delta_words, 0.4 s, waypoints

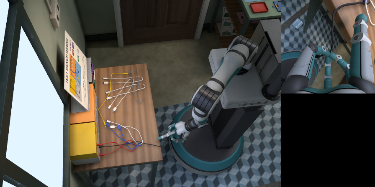R 177 1607 619, -61 79 -6, -11 -1 99, 0, tips 0 -6 134, 100 -32 140, 5 4 135, -6 6 134, -89 -29 145. Base. Camera 2360, 0 87 50, 100 0 0

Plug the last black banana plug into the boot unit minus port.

R down 19 away 1 tipnear 1 ccw 1 tipleft 7 open 1t500515486i500500500m489488488r510488487 B500500500
